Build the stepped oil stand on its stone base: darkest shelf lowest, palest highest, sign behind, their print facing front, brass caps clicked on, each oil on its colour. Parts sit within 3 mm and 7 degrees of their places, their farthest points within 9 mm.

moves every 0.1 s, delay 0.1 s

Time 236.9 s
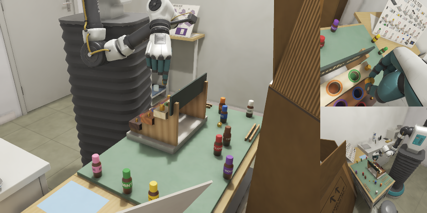C525 R503571450501600500495500400003t516534624i516560625m507545563r490543556l478542551e440563503

R458539497500514501500i500496499m500499503r500499502l500499502
R465542497500515501500
R477538498500514500500t500505499r500500502
R489529499500511500500
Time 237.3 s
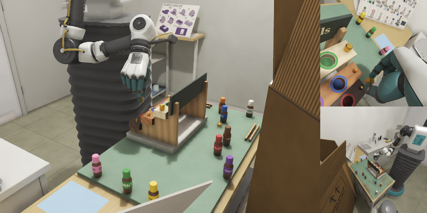C525 R485587449500600500477500403004t516533624i516560625m507544565r490542558l478541553e418560500

R497516501500507500500
hold
hold
hold
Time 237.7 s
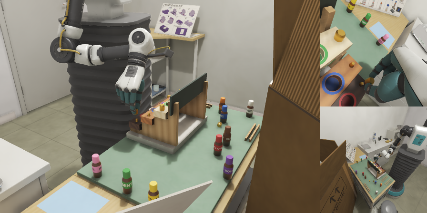C525 R482595449500600500466500406004t516533624i516561625m507544566r490542559l478541553e416560502

hold
hold
R502499500t500504499m499500501l501500501
R503499500
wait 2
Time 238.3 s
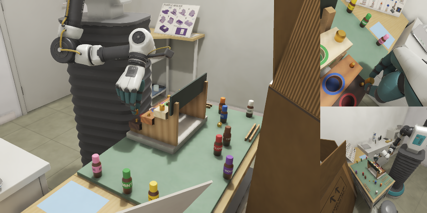C525 R482595448500600500466500406004t516533624i516561625m506544566r490542559l479541554e417560502

hold
R501505501
R501511501
R500513501
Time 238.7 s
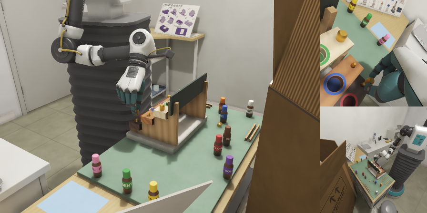C525 R482596448500600500467500406004t516533624i516561625m506544566r490542559l479541554e417560502

R501510501
R501508501
R501507501
R501505501
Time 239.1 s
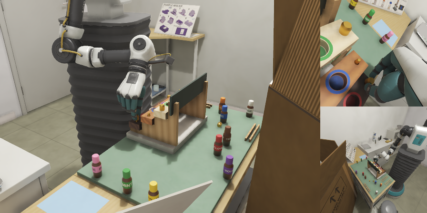C525 R482601448500600500467500406004t516533624i516561625m506544566r490542559l479541554e417560504

R500504501
hold
hold
R501500500i501495499
Rt499506498i501493498
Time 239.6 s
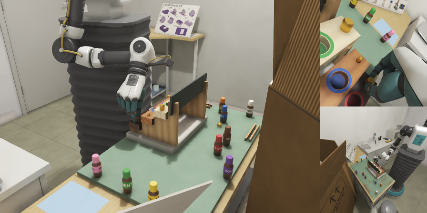C525 R482602448500600500466500406004t516533624i516560625m506544566r490542559l479541554e417560505

Rt499507498i501492498m500500499r500500499l500500499
Rt500504499i500496499
Rt501500500i500501500m500500501r500500501l500500501
Rt501498500i500503500m500500501r500500501l500500501
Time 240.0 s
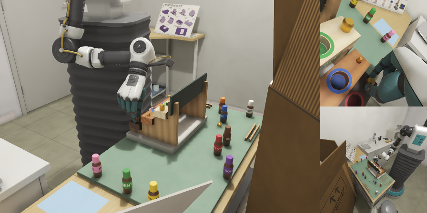C525 R482602448500600500467500406004t515533624i516560625m506544566r490542559l478541553e417560505

Rt501496500i500505500
Rt500496500
hold
Rm500500502r500500502l501499502
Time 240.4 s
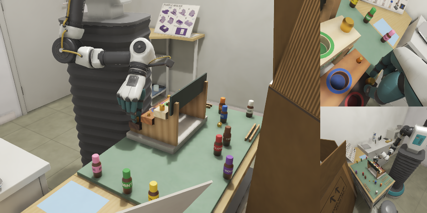C525 R482603448500600500467500406010t516530624i516564625m506544567r490542560l478541554e417560505

Rl501498503
R501494501i499501500m500500502l500499504
R501487501t499500500m500500502r500500502l500499503
R500483497m500500502
R497485490m500500502r500500502l500500502
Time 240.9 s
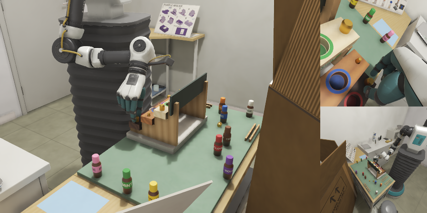C525 R482602448500600500466500406012t516528624i515566625m506544568r490542562l479539557e417560504

R496491487m500500502
R497497489m500500502r500499501
R499502495m500500502r500499501l501500500
R500504498m500500502
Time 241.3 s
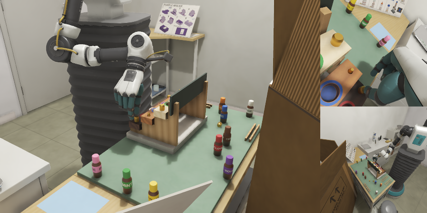C525 R481597444500600500467500406012t515528624i515566625m506544571r490542564l478539560e414558497

R500506501m500500502r500499501
R500508502m500500502
R500509502r500499501
R500511502t500498501
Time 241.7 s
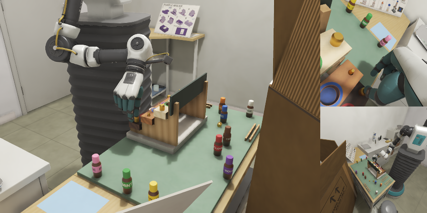C525 R481599444501600500467500406011t515529624i515566625m506543573r490541565l479539559e414558497

R499513501
R498514501
R498515501t501496502
R498515500t501495502
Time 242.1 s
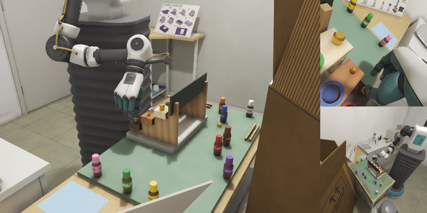C525 R481599444502600500467500406009t514531623i515566625m506543574r490540566l479539559e414557497

R498516499t501494502
R497516498
Rt501494502
R497516499t502494502
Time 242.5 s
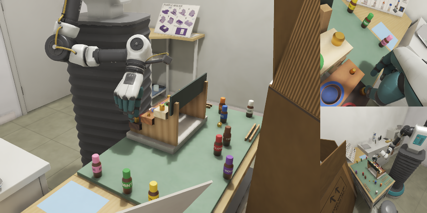C525 R481599444502600500467501406010t514529624i515566625m506543574r490540566l479539559e414557496

hold
hold
Rt503495502
R498515501
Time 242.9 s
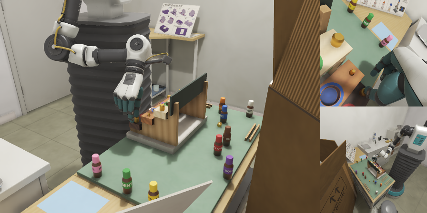C525 R481599443502600501467501406012t514528624i515566625m506543574r490540566l479539559e414557496

R498510502
R499505502t503495502
R499499502t503494502
R501494503
R504495511
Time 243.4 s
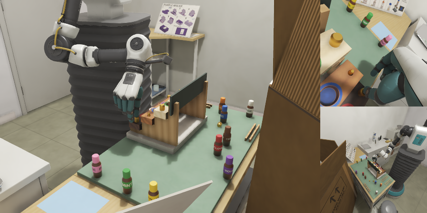C525 R480599443501600501467501406013t516526625i515566625m506543574r490540566l479539559e414557496

R507499519t499507500i500495500
R505507517t498511499
R502511508t498512499i501494500
R501511501t499510499i501494500
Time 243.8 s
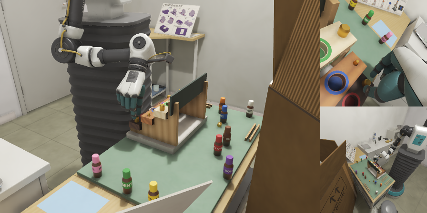C525 R482600448500600500466500406007t516531626i515562626m506543574r490540566l479539559e417560503

R501508500t500507499i501494500
Rt500505498i500497499
R501500500t501507497i500495498m500500498r500501498l500500498
R501496500m500500497r500500497
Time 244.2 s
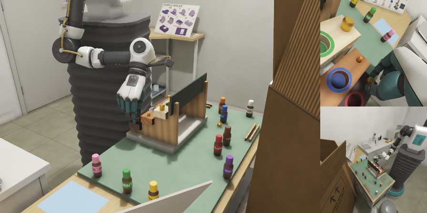C525 R482603448500600500467500406003t514533625i516560626m506543574r490540566l479539559e417560505

R501493500t502507498l500500497
R501493500m500500497r500500497
hold
Rm500500497l500501498
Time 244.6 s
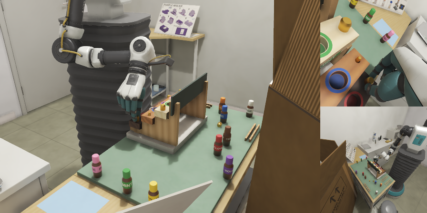C525 R482602448500600500467500406004t515533625i515560626m506544570r490540562l479539556e417560505

Rr500501498
hold
hold
R501501501
R501502501t500504499i500498499
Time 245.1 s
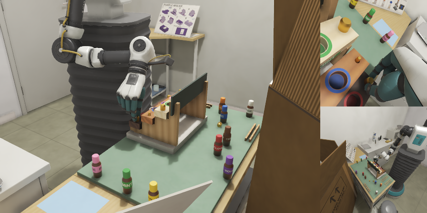C525 R482601448500600500467500406004t515533625i515560626m507544568r490541560l478540555e417560504

Rt501500500i500500501
Rt501498500i500502500
Rt501496500i500504500
Rt500494500i499506499m500500502r500500502l500500501
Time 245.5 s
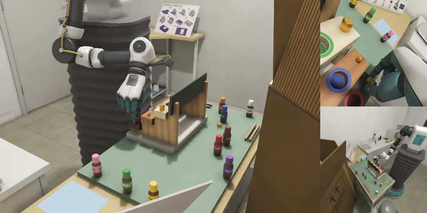C525 R482602448500600500466500406005t515532625i515562627m507544568r490541560l478540555e417560505

Ri500504499m500499503r500499503l500499502
Rt500498500m500500505r500499505l501499503
Rm500499503r500499503l501499503
R501493501500499500500m500500502l500500502
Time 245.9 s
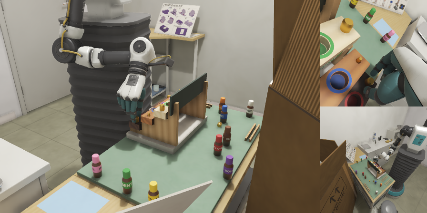C525 R482602448500600500467500406013t515527625i515566625m507543571r491540563l478539557e417560505

R501482501500498500500m500501502r500500502l500500502
R508469503500495500500
R518459506500491501500
R531454510500490500500
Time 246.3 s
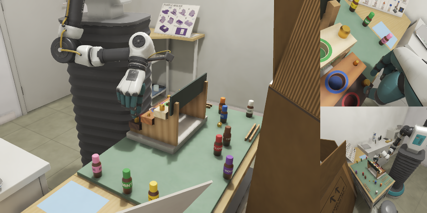C525 R483596448500600500469500405012t515528625i516566625m507544574r491540566l479539559e417560503

R539455512500491500500
R545459513500493500500
R548463513500494501500
R551467512500495501500
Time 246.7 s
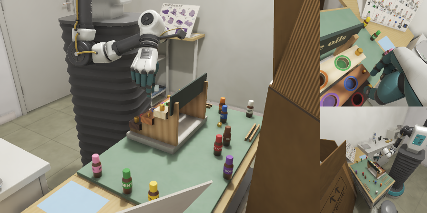C525 R496580452501600500481500402013t515528625i516566625m507544574r491540566l479539560e434564507

R553471511500496500500
R555476510500497500500
R557480508
R558488506
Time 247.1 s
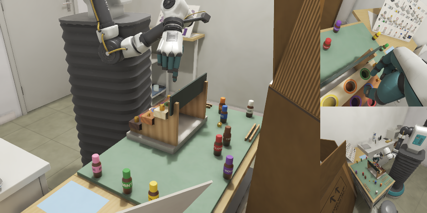C525 R517568456500600500487500401013t515528625i516566625m507544574r491540566l479539560e461562514

R559497503
R557510499
R553522496
R544534494
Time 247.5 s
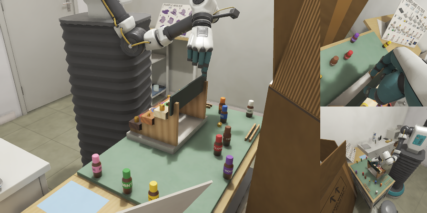C525 R540567457499600500487500401013t515528625i516566625m507544574r491540566l479539560e480554515

R536543493
R527551492499499499500
R520555493
R513557495500498498500
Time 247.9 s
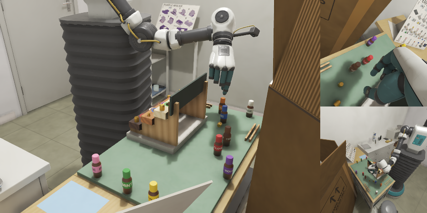C525 R555583454499600500488500401013t515528625i516566625m507544574r491540566l479539560e487549513

R508556496500498498500
R503550497500497499500
R501540499
R499526500
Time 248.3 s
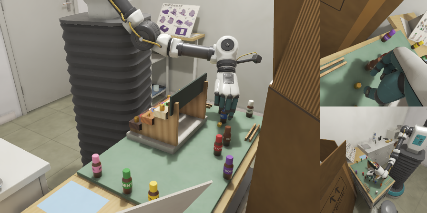C525 R560604452499600500491500400013t515528625i516566625m507544574r491540566l479539560e489548510

hold
hold
hold
hold
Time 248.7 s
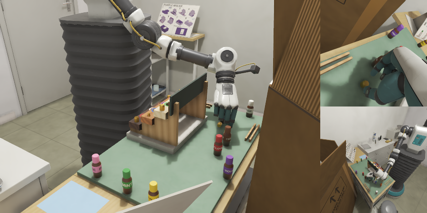C525 R560611451500600500492500400013t515528625i516566625m507544574r491540566l479539560e490547509

R499499501
hold
R499501501
R498506501
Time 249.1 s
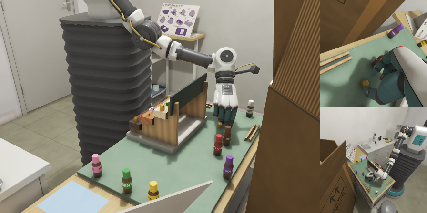C525 R560612451500600500491500400013t515528625i516566625m507544574r491540566l479539560e490547509

R498510501500499500500
R498512501
R499510501t500507499i500497500
R500507501
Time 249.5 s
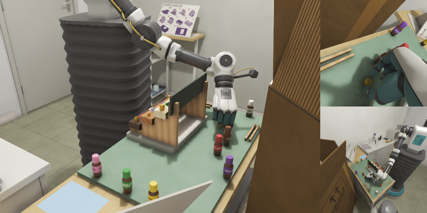C525 R559616451500600500492500400013t515528625i516566625m507544574r491540566l479539560e490547509

R500503501i500497500
Rt500504500i500497500
Rt500503500i500497500
Rt500501500i500496500
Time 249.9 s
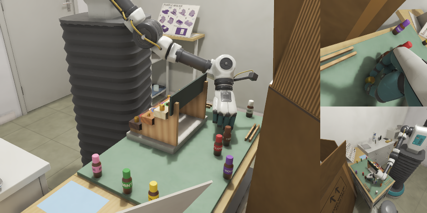C525 R559618451500600500492500400004t515534624i516563625m507544574r491540566l479539560e491546509

Rt500502499i500497499
Rt501506498i501494498m500500497r499500498l500500498
Rt501511496i502491496r500500497l501500497
Rm500500497
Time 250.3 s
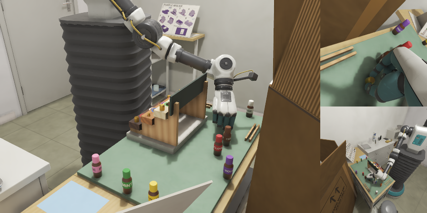C525 R559618451500600500492500400003t515535624i516562625m507544573r490540565l479539559e491546509

Ri501491498m500500497r500500497l501501497
Ri501491498m500500497r500500497
R498497502m500500497l500500498
Ri501490497m500500497r500500497l500500498
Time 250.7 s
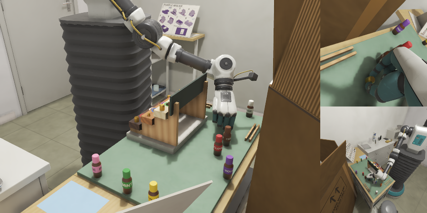C525 R559618451500600500492500400002t516536623i516562625m507544569r490540561l479540555e491546509

hold
Rm500500497r500500497l500501498
hold
Rt500507498i501492498l500500499
Rt500502499i500497499m500500501r500500501
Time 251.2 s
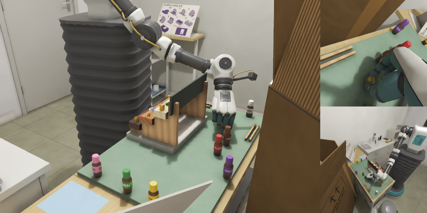C525 R559618452500600500492500400002t516536623i515562625m507544565r491540558l479540553e490546509

Rt500499500i500501500l500499501
Rt500497500i500503500
Ri500503500
Rt500498500
Rt500497500m500500502r500500502l500500501
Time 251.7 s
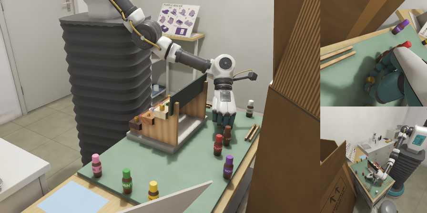C525 R559618452500600500492500400006t515533624i515564625m507544567r491540559l478539553e490546509

Rt500496500l501499502
R499497501t500496501r500499503l501499503
R499492501m499500502r500500502
R499486501m499500502r500500502l500500502
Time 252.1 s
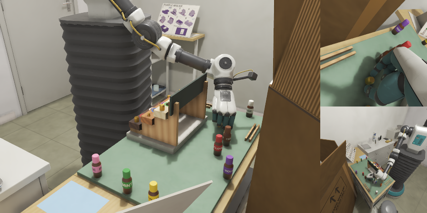C525 R559618452500600500492500400010t515530624i515566625m507544568r491539561l479539555e490546509

R500482501r500500502l500500502
R500483501m500500502
R499489501m500500502r499500502l500500502
R499494502m500500502
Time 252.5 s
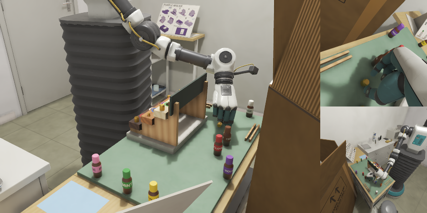C525 R559612452500600500492500400012t515528625i515566625m506544570r491539564l479538558e489548510

Rm500500502
Rm500500502r500501501
Rm500500502
R500501500m500500502
R500506499
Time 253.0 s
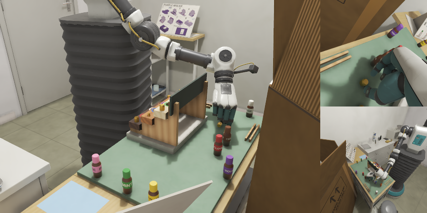C525 R559611452500600500492500400012t515528625i515566625m506544573r490540566l479539559e489548510

R500510498
R499512499
R499510500t500506500i500496500
R500507501
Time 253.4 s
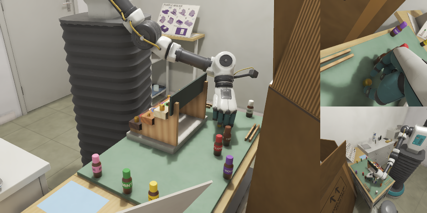C525 R559616451499600500492500400012t515528625i515566625m506544574r490540566l479539559e490547509

R500503501i500496500
Rt500505500i500496500
Rt500500499i500495500
Rt500504499i500497499
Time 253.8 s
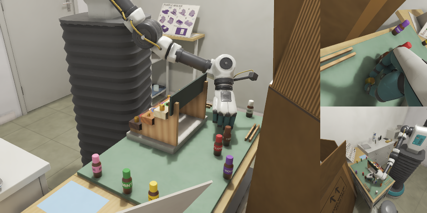C525 R559618451500600500492500400004t515534625i515562626m506544574r490540566l479539559e491546508

Rt501508497i501493497m500500497r500500498l500501498
Rt501513496i501491496r500500497l501500497
Rm500500497l501501497
R499496501i502490497m500500497r500500497l501501497
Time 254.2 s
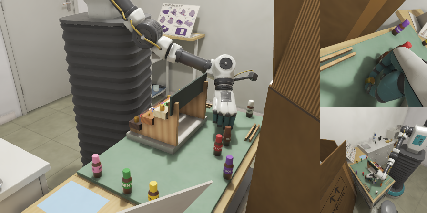C525 R559618451500600500492500400003t515535624i516561625m506544572r490540564l479539557e491546508

R499486501m500500497r500500497
R499474502m500500497l500500498
R499459502i501490497m500500497r500500497l500500498
R497448502
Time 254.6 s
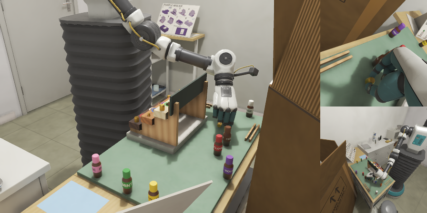C525 R559612451500600500492500400003t515535624i516561625m506544569r490540561l479540554e489547509

R494441502m500500497r500501497l500501498
R490440503
R485441503m500500497l500501498
R480442503
